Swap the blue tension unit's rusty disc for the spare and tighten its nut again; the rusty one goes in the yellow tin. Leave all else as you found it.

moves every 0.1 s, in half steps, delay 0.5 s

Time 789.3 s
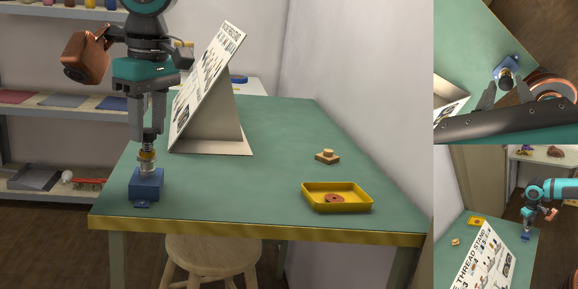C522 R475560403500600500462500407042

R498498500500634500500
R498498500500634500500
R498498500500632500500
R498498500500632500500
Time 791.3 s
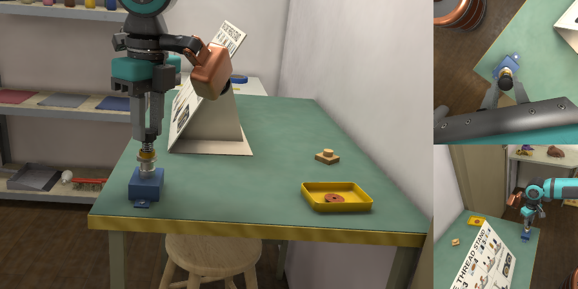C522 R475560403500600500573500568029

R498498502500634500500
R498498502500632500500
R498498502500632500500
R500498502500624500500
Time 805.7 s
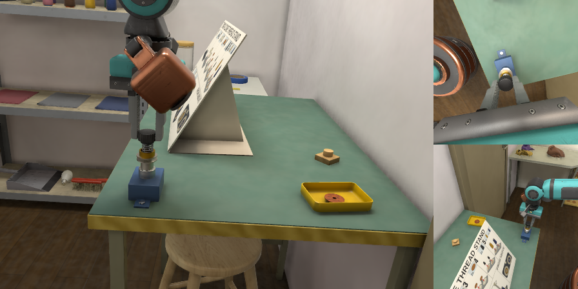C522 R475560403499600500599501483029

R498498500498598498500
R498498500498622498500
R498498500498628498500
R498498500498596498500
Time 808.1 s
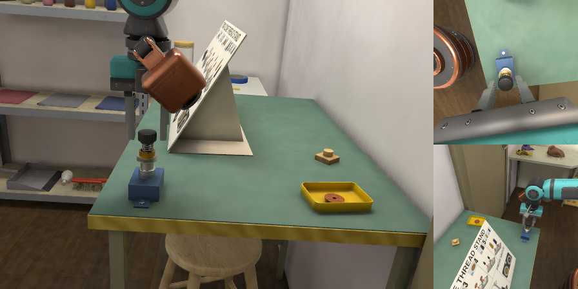C522 R475560403500600500595500530041

R498496500500368498500
R498498500500368500500
R498498500500368500500
R498498500500368500500
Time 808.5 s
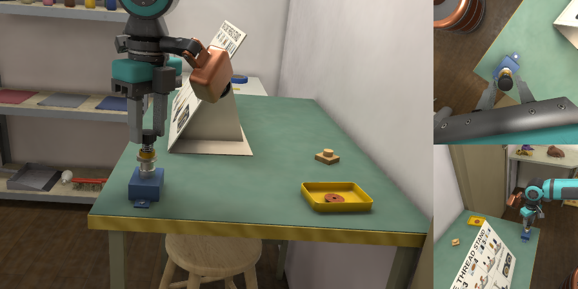C522 R475561403499600500542500591041

R498498500500368500500
R498498500500368502500
R498498502500368502500
R500498502500368502500
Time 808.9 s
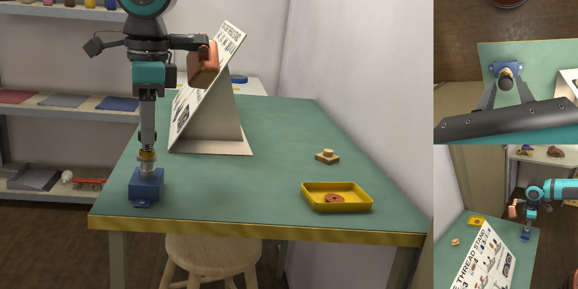C522 R475560403500600500461500592041

R498498500500368500500
R498498500500368500500
R498496500500368500500
R498496500500368502500
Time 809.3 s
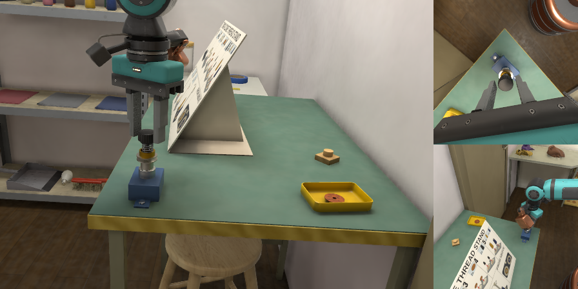C522 R475560403500600500410500543041

R498498500500368502500
R498498500500376500500
R498498500500412500500
R498496500500462500460
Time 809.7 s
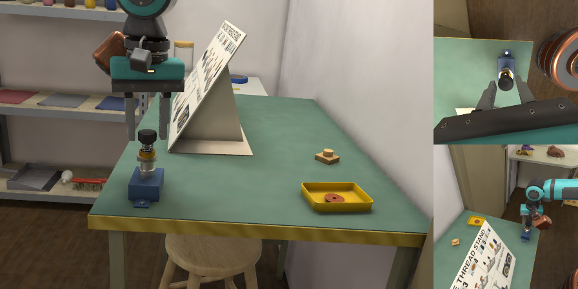C522 R475560403500600500412500453041

R498498500498532500500
R500498502500588500500
R500498502500622500500
R500498500500632500500
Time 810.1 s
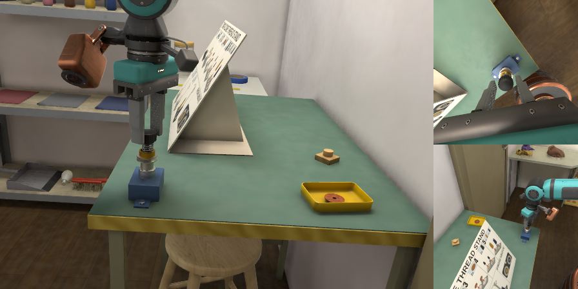C522 R475560403500600500468500405041

R498498500500634500500
R498498500500634500500
R498498500500634500500
R498498500500634500500
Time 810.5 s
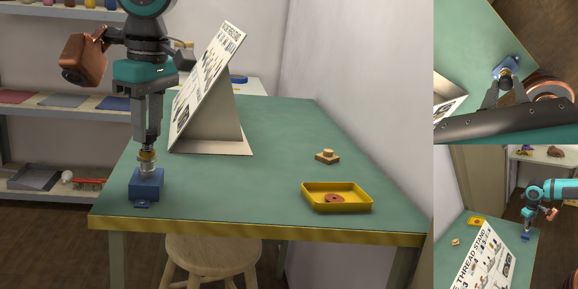C522 R475560403500600500435500424029

R498498500500634500500
R498498502500632500500
R498498502500632500500
R498498502500632500500
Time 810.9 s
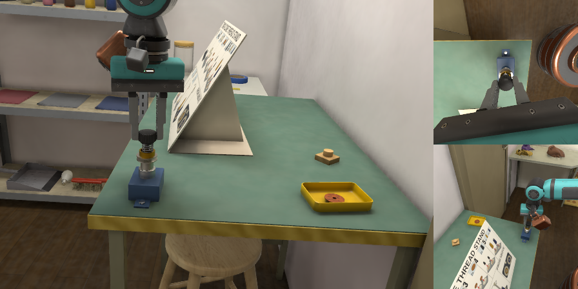C522 R475560403500600500400500498029

R498498500502634500500
R498498500502634500500
R498498500502632500500
R498498502502632500500
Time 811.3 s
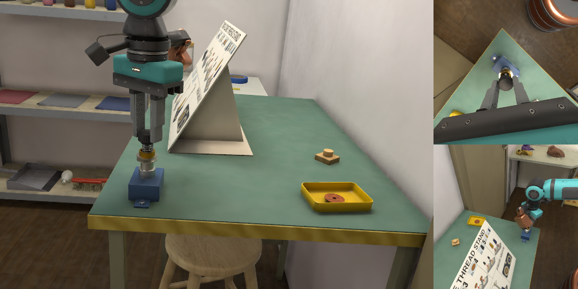C522 R475560403500600500432500573029

R498498502502632500500
R498498502502634500500
R498498502502634498500
R498498502502634498500
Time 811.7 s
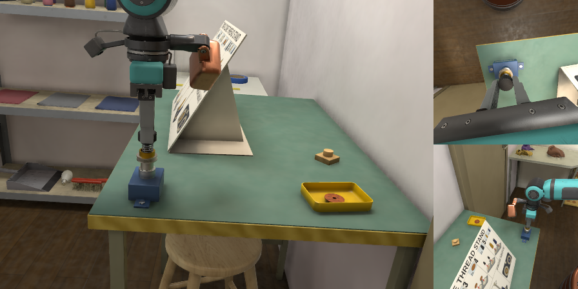C522 R475560403500600499498501600029

R498498502500632498500
R498498502500632498500
R498498502500632498500
R500498502500628498500
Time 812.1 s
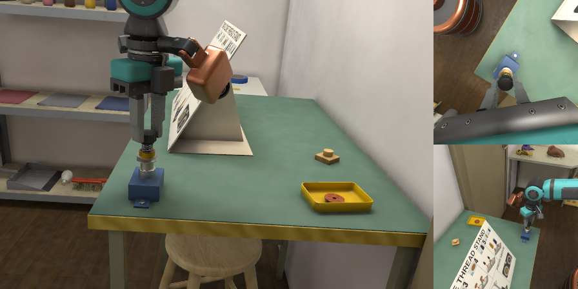C522 R475560403499600499580501561029

R498498500500472500500
hold
hold
hold
